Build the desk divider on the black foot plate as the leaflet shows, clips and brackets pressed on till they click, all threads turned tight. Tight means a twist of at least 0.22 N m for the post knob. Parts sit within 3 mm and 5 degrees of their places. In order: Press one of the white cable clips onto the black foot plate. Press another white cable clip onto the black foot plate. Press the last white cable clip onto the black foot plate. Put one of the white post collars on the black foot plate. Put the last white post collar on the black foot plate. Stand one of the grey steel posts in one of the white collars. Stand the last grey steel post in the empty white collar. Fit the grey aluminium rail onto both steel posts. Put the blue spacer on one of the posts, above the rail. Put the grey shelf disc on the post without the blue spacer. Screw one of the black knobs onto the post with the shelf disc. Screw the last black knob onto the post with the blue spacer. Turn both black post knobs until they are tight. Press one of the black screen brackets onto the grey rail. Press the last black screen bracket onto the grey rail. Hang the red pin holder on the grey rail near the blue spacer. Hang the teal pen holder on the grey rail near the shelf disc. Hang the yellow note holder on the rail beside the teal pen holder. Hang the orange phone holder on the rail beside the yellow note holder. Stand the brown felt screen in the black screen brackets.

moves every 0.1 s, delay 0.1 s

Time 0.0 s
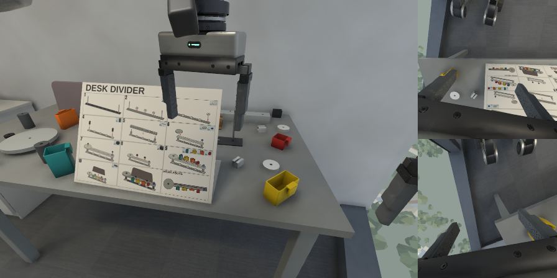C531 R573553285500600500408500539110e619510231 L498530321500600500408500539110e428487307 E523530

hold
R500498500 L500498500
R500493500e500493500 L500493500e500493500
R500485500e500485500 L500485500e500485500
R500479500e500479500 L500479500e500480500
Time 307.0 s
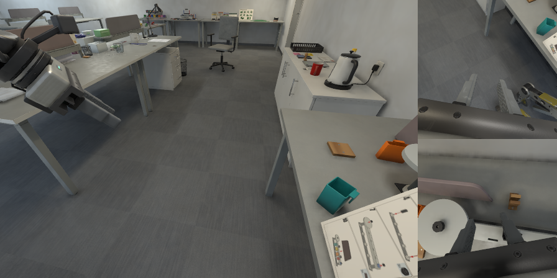C538 R668562297547588507514500401047e629529227 L451547331547582534559500419038e375529267 E514538

B499500441
B499500434
R500500500 B500500429
L501500500 B500500425
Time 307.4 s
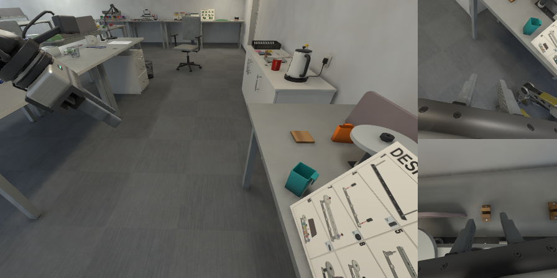C538 R668562297547588507514500401047e628529228 L451547332547582533558500418038e374529266 E514538

B500500423
R500500499 B500500422
B500500424
R500500500 B500500427
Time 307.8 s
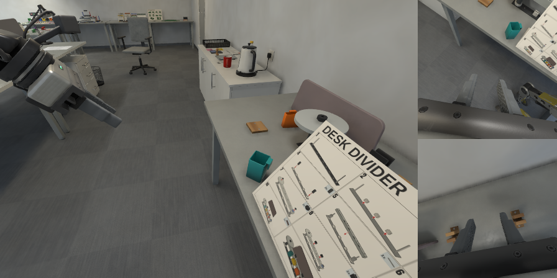C538 R668562297547588507515500401047e628529228 L452547332547582533558500419038e374529266 E514538

B500500433
B500500439
L499500500 B500500448
R500500501 B500500458
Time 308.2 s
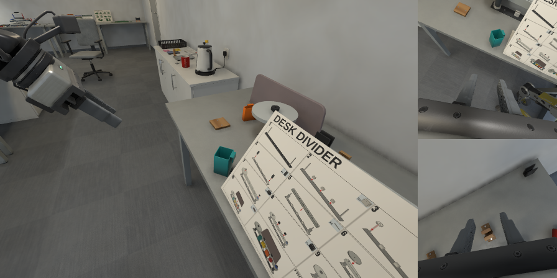C538 R668562297547588507515500401047e628529227 L452547332547582533558500419038e375529267 E514538

B500500468
R499500501 L499500500 B500500479
R499500501
L499500499
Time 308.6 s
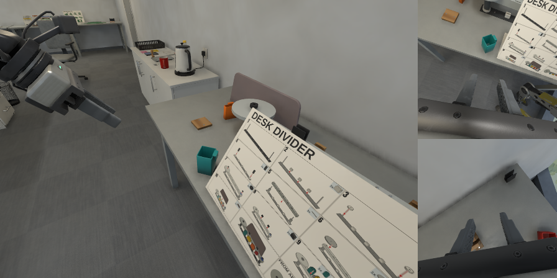C538 R668562297547588507515500401047e628529225 L451547332547582533558500419038e375529269 E514538

hold
R500500500
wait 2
E495500
E474500
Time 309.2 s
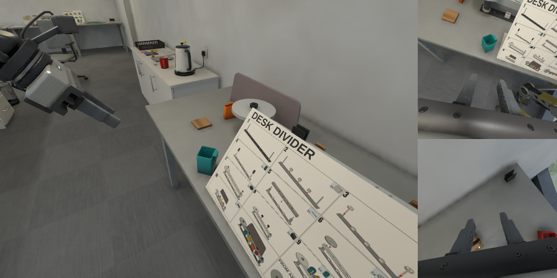C538 R668562297547588507514500401047e629529224 L451547331547582533558500419038e375529269 E514538

E442500
E408500
E382500
E367500
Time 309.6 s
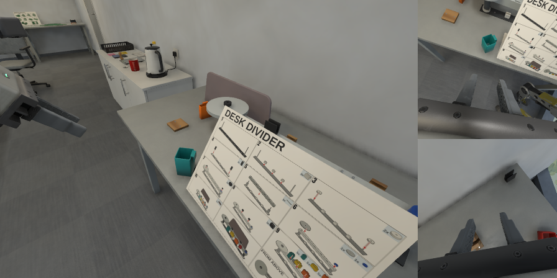C538 R652562329545588516534500406047e627529250 L432547320539582542573500431038e370529244 E503538

E367500
E381500
E409500
E445500
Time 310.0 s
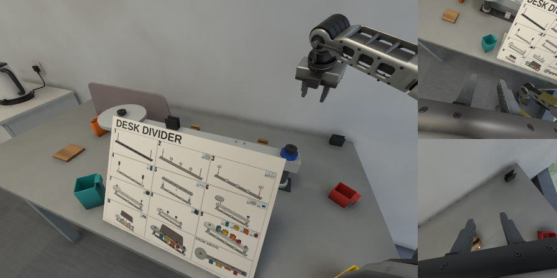C538 R576562395529588537579500438047e598529315 L395547270511582556598500481038e383529173 E471538

hold
hold
hold
hold
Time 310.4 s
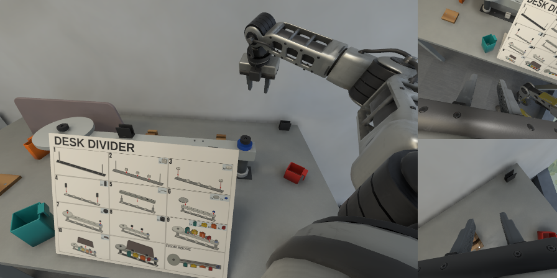C538 R544562406522588542589500454047e580529331 L390547250500582558600500499038e396529152 E460538

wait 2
R504503501500499500500
R508508503501498500500
R515515507502497499500
R522521510503495499521
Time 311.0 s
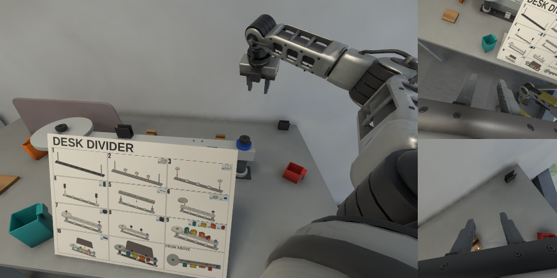C538 R545564407521588543590500456047e581530331 L390547250500582558600500500038e396529152 E460538

R530528513504494499500
R535533515505493499500
R537535516506492498500
R537535516506492498500
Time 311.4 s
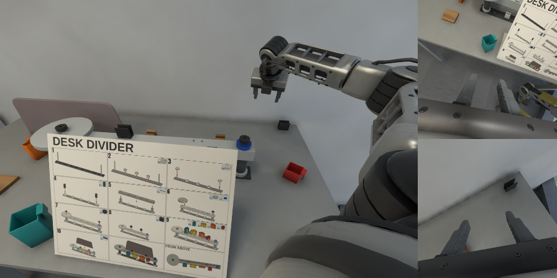C538 R557575412519585549593501463068e588532326 L390547250500582558600500500038e396529152 E460538

R537535516506491498500
R537535516506491499500
R537535516505492499500
R535534515505492499500
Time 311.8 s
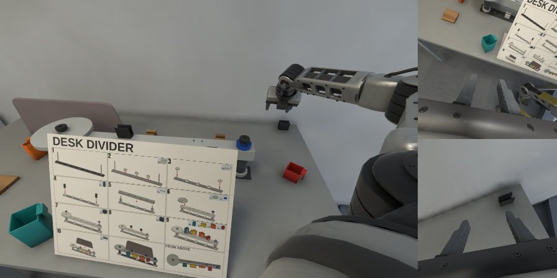C538 R573591419514580559597501476068e593533322 L390547250500582558600500500038e396529152 E460538

R530530513505493499500
R525524511504495499500
R517517508503496499500
R510510505
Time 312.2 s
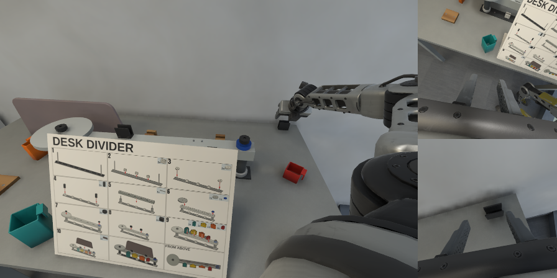C538 R587604425509576565599501485068e591535323 L390547250500582558600500500038e396529152 E460538

R505504502501499499500
hold
R500500500500500500500
R500500500
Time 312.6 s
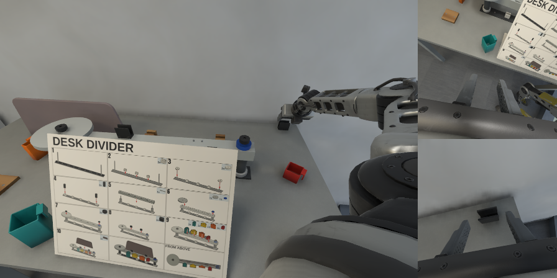C538 R589606426508574567599500488068e590537324 L390547250500582558600500500038e396529152 E460538

hold
hold
R500503502
R501507504
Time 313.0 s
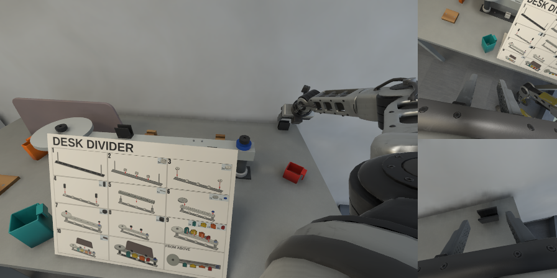C538 R590606426508574567599500488068e590537324 L390547250500582558600500500038e396529152 E460538

R501513508
R502517511
R501518512
R502515511
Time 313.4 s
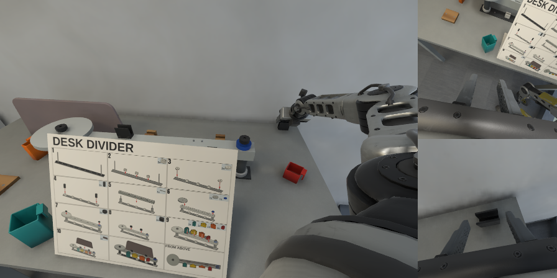C538 R590612430508574566599500488068e585540327 L390547250500582558600500500038e396529152 E460538

R501513509
R501512508
R501510508
R501508506
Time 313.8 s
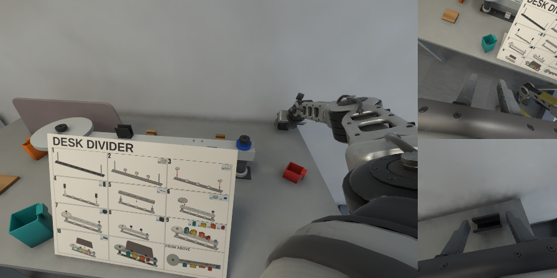C538 R590618434508574566599500488068e577548331 L390547250500582558600500500038e396529152 E460538

R501505502
hold
hold
hold
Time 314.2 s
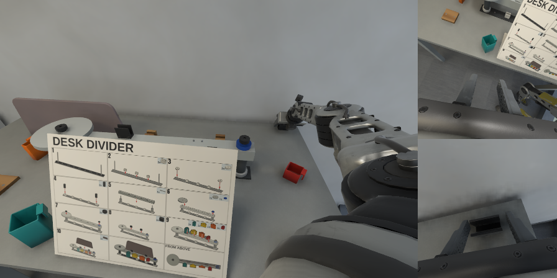C538 R591620435508574567599500488068e571553333 L390547250500582558600500500038e396529152 E460538

hold
hold
hold
R499499501
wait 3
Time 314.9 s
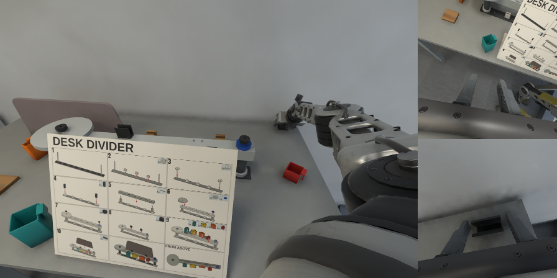C538 R591619435508574567599500488068e571552333 L390547250500582558600500500038e396529152 E460538

R500500500500500500469
hold
hold
hold
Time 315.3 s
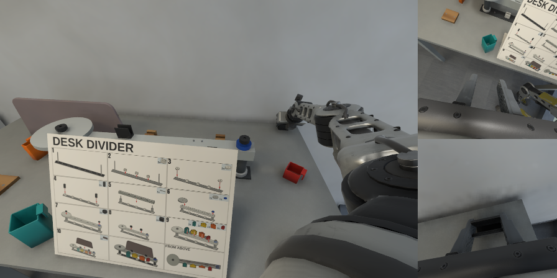C538 R591619435508574566599500488045e571552333 L390547250500582558600500500038e396529152 E460538

hold
R500496500
R500490500
R501483500
R501478500
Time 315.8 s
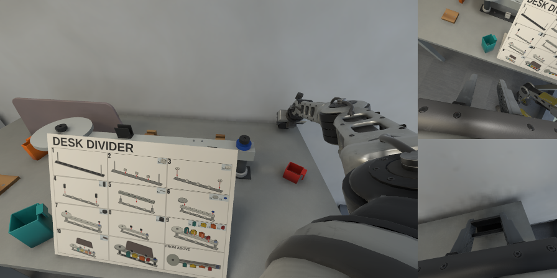C538 R591617435508574567599500488045e573550333 L390547250500582557600500500038e396529152 E460538

R500481500
R500487499
hold
R500499500
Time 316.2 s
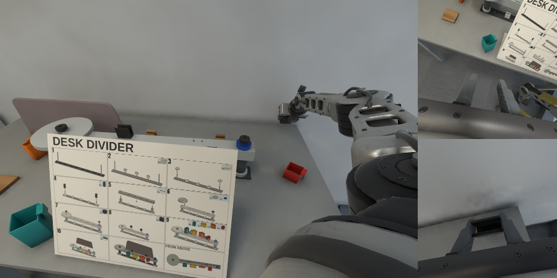C538 R591610435508574567599500488045e578544331 L390547250500582557600500500038e396529152 E460538

hold
hold
R496498498
R490496494
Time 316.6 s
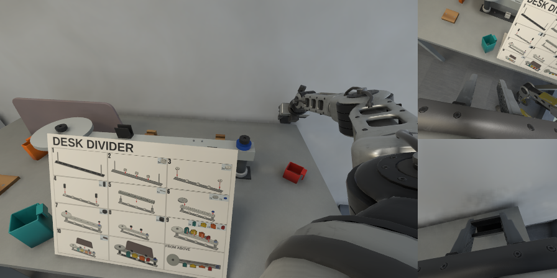C538 R590610435508574566599500488045e578544331 L390547250500582557600500500038e396529152 E460538

R481494489
R472493483
R463491478499500501500
R457488474
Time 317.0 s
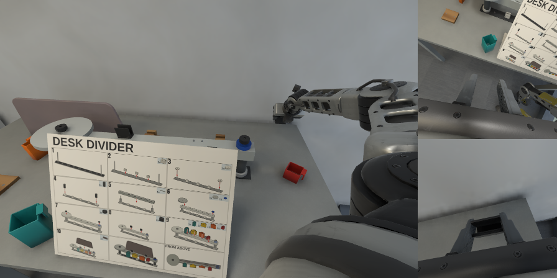C538 R581607429508574566599500488045e585539328 L390547250500582557600500500038e396529152 E460538

R454486473
R453486473
R453487473500499500500
R453487472
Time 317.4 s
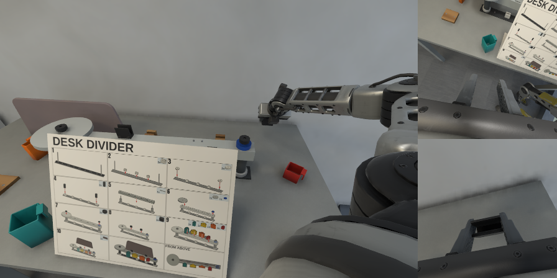C538 R561601418508574566599500488045e591535323 L390547250500582557600500500038e396529152 E460538

R453487472
R453488473500500500500
R453488473e490498509 Le500500500
R453487472
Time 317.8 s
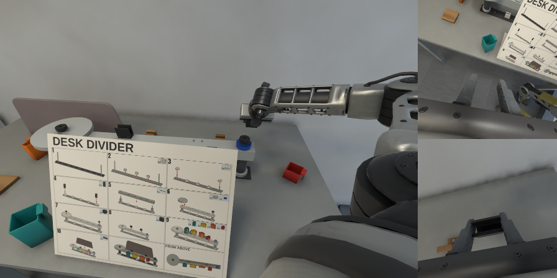C538 R541596405508574567599500488045e590535324 L390547250500582557600500500038e396529152 E460538

R453486473
R454489472
R454488473
R454487473500499500500
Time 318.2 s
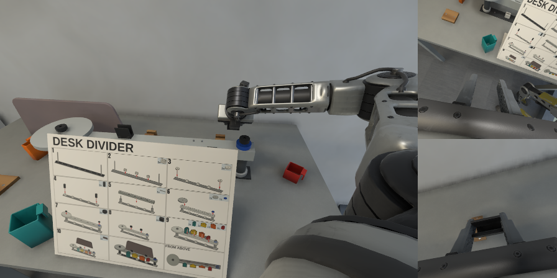C538 R521590393508574567599500488045e583534329 L390547250500582557600500500038e396529152 E460538

R454487473e470499517
R456488473e465497517
R461490476e468498514
R468492481e470498511
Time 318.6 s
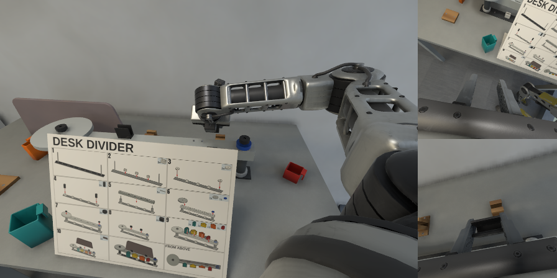C538 R501584382507574567599500489045e570534337 L390547250500582557600500500038e396529152 E460538

R478494487e479499507
R486496492
R494498497
hold
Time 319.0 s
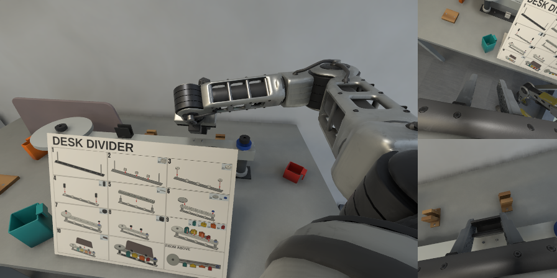C538 R493582377507574567599500489045e561534340 L390547250500582557600500500038e396529152 E460538

R500500500
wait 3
R499502497
R498504493
R497505489
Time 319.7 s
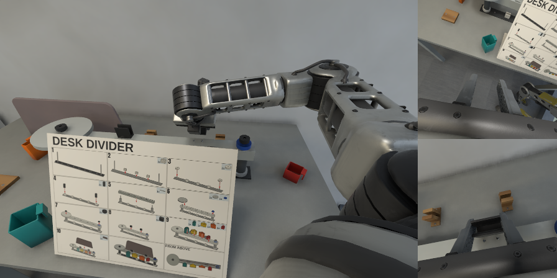C538 R492582376507574567599500489045e560534340 L390547250500582558600500500038e396529152 E460538

R496507488
R497509492
R499510497
R500508499
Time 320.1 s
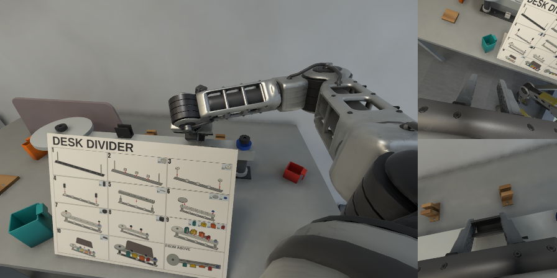C538 R491585372507574567599500489045e559535341 L390547250500582557600500500038e396529152 E460538

R500507500
hold
R500503500
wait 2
R500506501
R500509502
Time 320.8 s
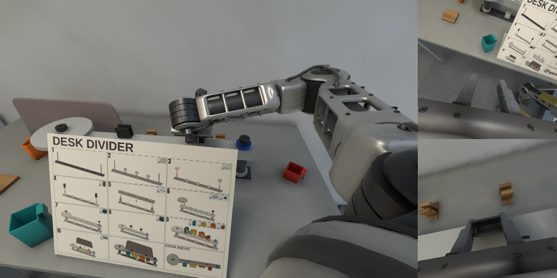C538 R491587372507574567599500489045e558536341 L390547250500582558600500500038e396529152 E460538

R501512503
R501514504
R501515504
hold
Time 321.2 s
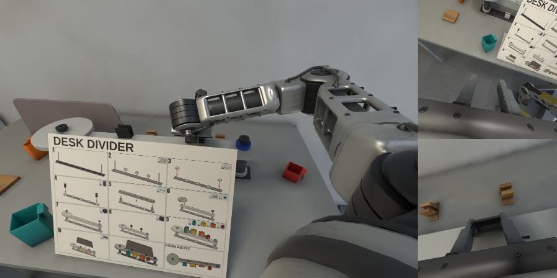C538 R491587373507573568599501489045e558537341 L389547250500582558600500500038e396529153 E460538

hold
hold
R500510503
R500506502
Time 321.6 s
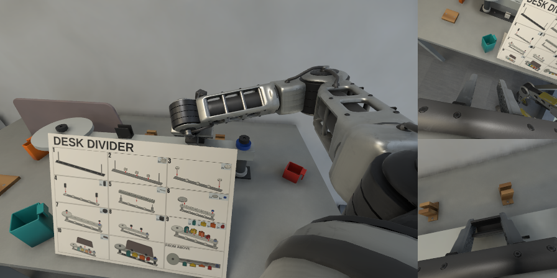C538 R491587372507574567599500489045e558537341 L389547250500582558600500500038e396529153 E460538

R500502501
R500498499
hold
hold
